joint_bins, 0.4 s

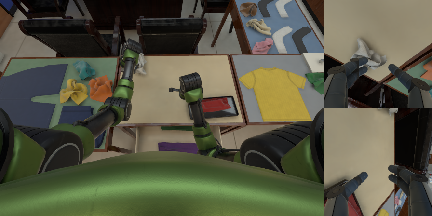R joints -18 -4 123 -2 -113 16, 506 -121 947, 72 0 -70, 70 1 72, 46, tips 0 -32 146, 12 31 147, -12 31 147. L joints -7 29 70 -35 -103 -56, 678 215 882, 32 -1 -95, -45 88 -16, 46, tips 0 32 145, 12 -31 147, -12 -31 147. Torso joints 659. Base. Head 0 69. Camera 90 0 1638, 36 0 -93, 0 -100 0

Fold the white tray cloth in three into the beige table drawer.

128 128 128 128 128 128 93 128 128 128 128 128 128 128 128 128 131 121 133 113 181 37 93 128 128 128 128 128 128 128 128 128 128 128 128 128 128 128
